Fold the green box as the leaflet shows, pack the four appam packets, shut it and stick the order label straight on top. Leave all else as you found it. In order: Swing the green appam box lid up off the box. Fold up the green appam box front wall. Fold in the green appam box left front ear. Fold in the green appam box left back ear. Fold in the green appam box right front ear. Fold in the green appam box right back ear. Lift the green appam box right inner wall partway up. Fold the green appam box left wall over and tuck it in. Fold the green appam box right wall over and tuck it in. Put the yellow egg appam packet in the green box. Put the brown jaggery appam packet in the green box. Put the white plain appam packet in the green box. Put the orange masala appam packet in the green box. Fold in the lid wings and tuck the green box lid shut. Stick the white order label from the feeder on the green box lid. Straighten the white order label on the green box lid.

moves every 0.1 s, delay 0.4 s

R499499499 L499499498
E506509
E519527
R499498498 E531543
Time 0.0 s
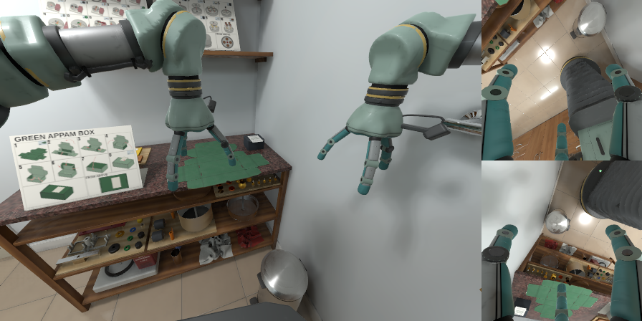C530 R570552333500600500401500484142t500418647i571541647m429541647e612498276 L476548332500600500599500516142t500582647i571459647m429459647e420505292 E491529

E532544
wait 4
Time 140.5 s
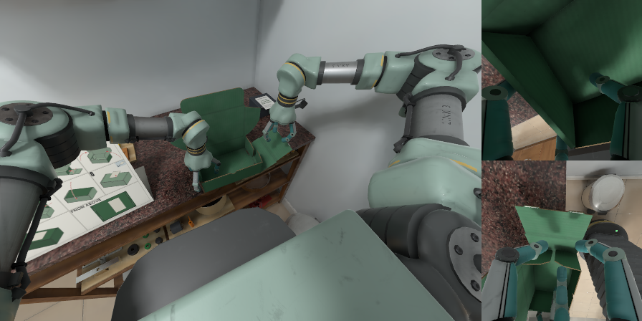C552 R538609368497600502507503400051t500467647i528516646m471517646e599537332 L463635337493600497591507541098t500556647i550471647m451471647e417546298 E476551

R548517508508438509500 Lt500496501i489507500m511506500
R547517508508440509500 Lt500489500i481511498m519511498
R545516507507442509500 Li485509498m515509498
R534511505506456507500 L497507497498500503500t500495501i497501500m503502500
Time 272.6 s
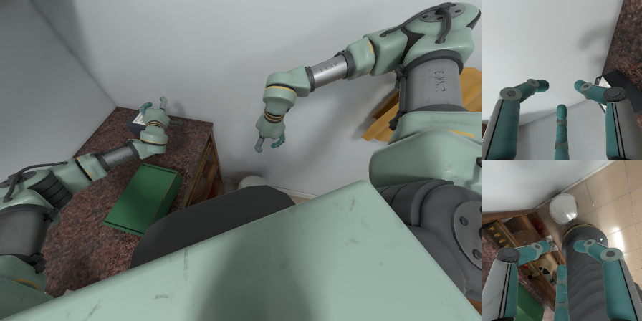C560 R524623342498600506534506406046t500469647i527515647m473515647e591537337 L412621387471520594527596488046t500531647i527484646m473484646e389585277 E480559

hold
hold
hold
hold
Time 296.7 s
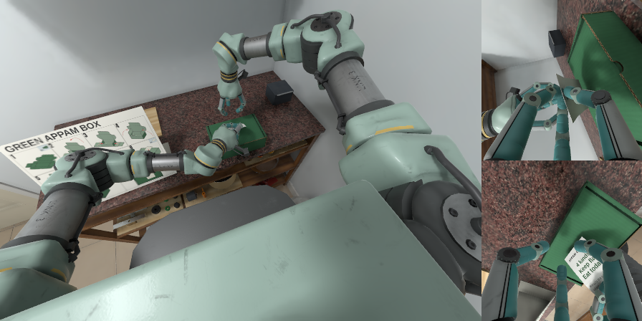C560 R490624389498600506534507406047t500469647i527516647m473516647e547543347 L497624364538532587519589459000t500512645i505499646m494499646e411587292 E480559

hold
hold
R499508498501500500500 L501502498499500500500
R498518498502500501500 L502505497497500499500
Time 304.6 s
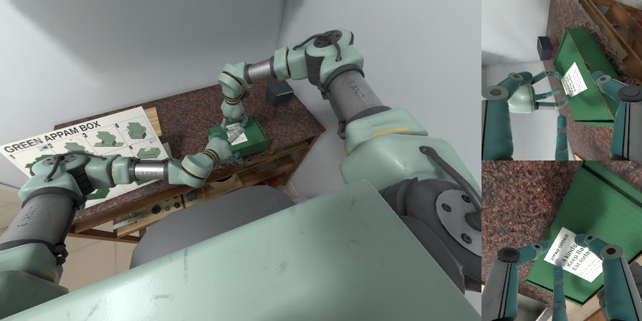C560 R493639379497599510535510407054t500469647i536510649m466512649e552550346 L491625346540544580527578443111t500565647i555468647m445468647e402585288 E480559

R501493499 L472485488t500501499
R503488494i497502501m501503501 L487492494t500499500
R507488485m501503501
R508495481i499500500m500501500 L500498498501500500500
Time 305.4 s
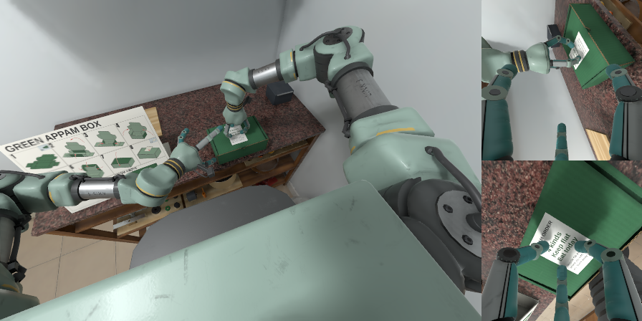C560 R495639371497599510537510408047t500469647i527516647m473517647e557549347 L471613337538535586523586455142t500582646i571459646m429459646e382578272 E480559

R501493499
R503488495
R506487485
R508495481
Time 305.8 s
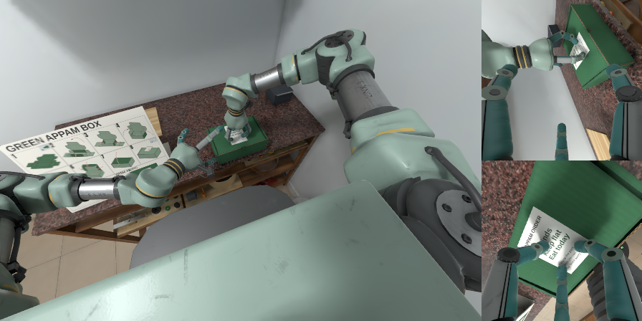C559 R496642369496599510537511408046t500469647i527515646m474516646e558550348 L470613337538534586523587455142t500582646i571459646m429459646e381578273 E480559

R507509483
R504516490
R501514496
R500502499
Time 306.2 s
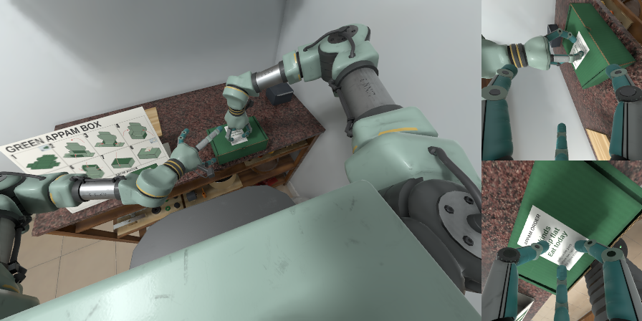C560 R497640366496599510537510408047t500469647i528516647m473516647e559548346 L470614337538535586523586455142t500582646i571459646m429459646e381579272 E480559

R500491500i499500500
R500477500
R500461500
R500458498
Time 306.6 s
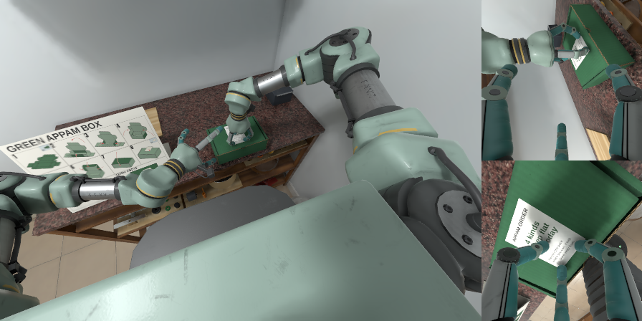C559 R498642364496599510537511408047t500469647i528515646m473515646e560549347 L470614337538534586523587455142t500582646i571459646m429459646e381579273 E480559

R501470497
hold
hold
hold
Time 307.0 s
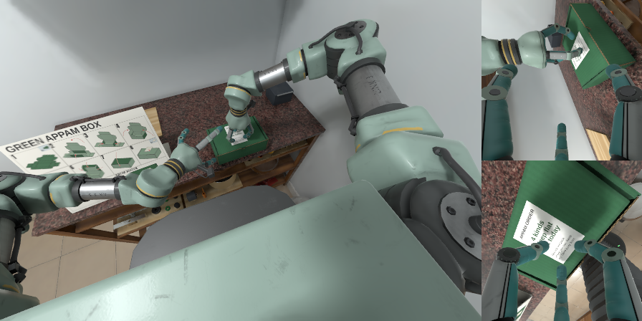C560 R498636364496599510537510408047t500469647i527516646m473516647e562546346 L471614337538534586523586455142t500582646i571459646m429459646e381578272 E480559

hold
hold
R500498498
hold
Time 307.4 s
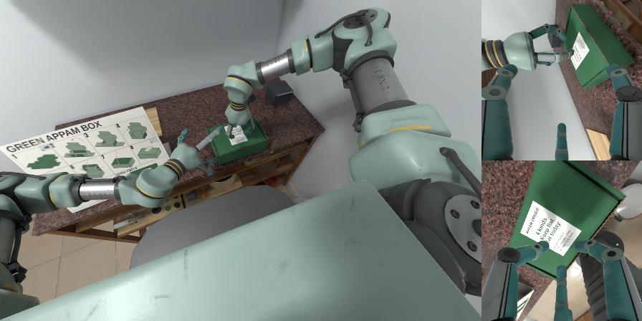C560 R498630364496599510537511408047t500469647i527516646m473516647e563542346 L471614337538534586523587455142t500582646i571459646m429459646e381579273 E480559

L501498497
L502497495
hold
hold
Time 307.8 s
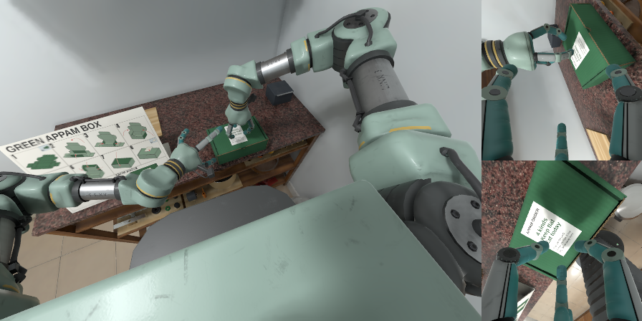C560 R498630364496599510537510408047t500469647i527516646m473516647e563542346 L471614337538534586523587455142t500582646i571459646m429459646e381579272 E480559

L501498498
hold
hold
R509485500t500495500i504503500m496503500
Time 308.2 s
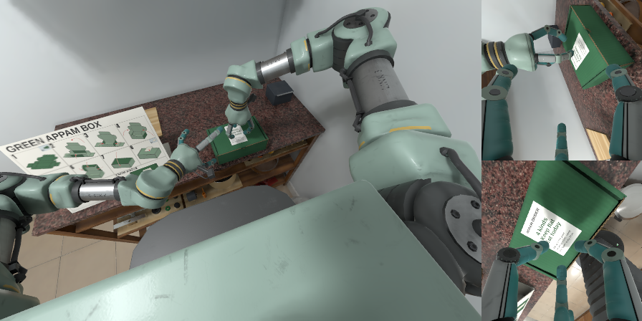C560 R498630364496599510537510408047t500469647i527516646m473516647e563541346 L471613336538534586523587455142t500582646i571459646m429459646e381579272 E480559

R519471500t500487500i512507500m488507500
R530461501t500479500i518511500m482511500
R537461501t500475500i522513500m478513500
R544467501t500474500i524513500m477513500
R548474501t500474500i524514500m476514500
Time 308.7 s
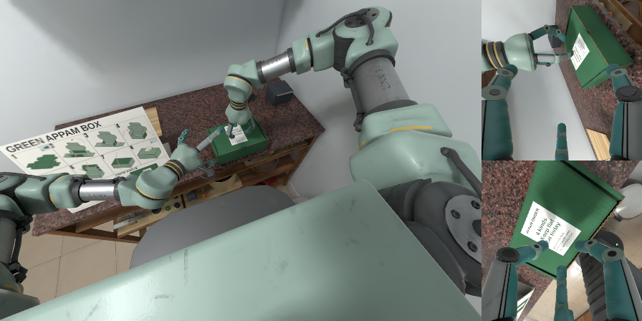C560 R499629364497599510537510408052t500466647i529517647m471517647e563541346 L471613336538534586523587455142t500582646i571459646m429459646e382579272 E480559

R551480501t500479499i520511499m480511499e544488482
R553483501e544490480
R553485500
R550486500
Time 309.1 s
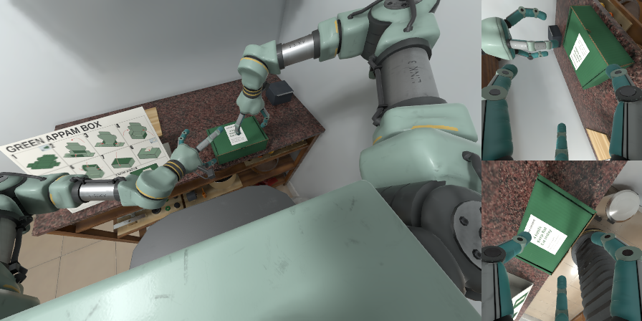C560 R510618365496599510537511408112t500435647i555532647m445532648e575534343 L471613336538534586523587455142t500582646i571459646m429459646e381579272 E480559

R537489500
R521493499
hold
hold
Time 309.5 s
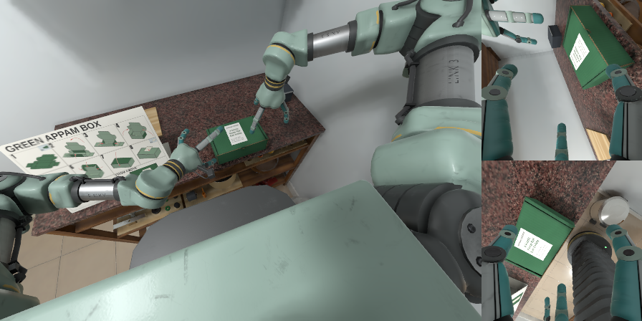C560 R527612365496599510537511408142t500418646i571541646m429541646e589530337 L471613336538534586523587455142t500582646i571459646m429459646e381579272 E480559

hold
hold
hold
hold
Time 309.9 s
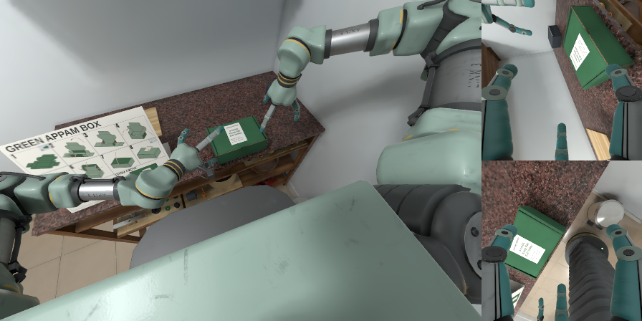C560 R534610366496599510537511408142t500418646i571541646m429541646e597529332 L471613336538534586523587455142t500582646i571459646m429459646e381579273 E480559

hold
hold
hold
hold
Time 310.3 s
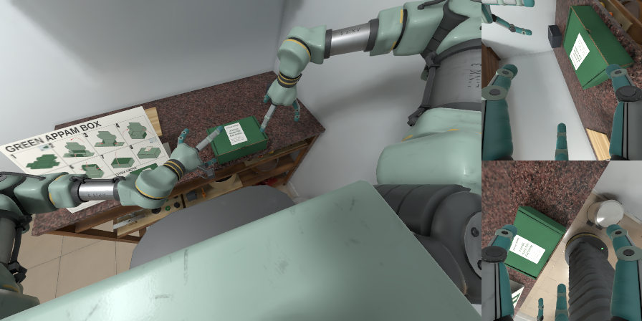C560 R534610365496599510537510408142t500418646i571541646m429541646e597529332 L471613336538534586523587455142t500582646i571459646m429459646e381579272 E480559

hold
hold
hold
hold
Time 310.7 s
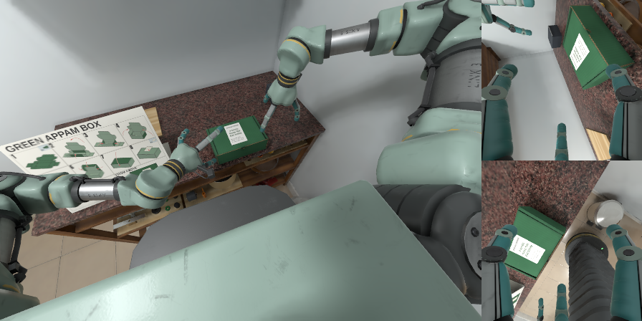C560 R534610365496599510537510408142t500418646i571541646m429541646e597529332 L471613336538534586523587455142t500582646i571459646m429459646e381579272 E480559

done
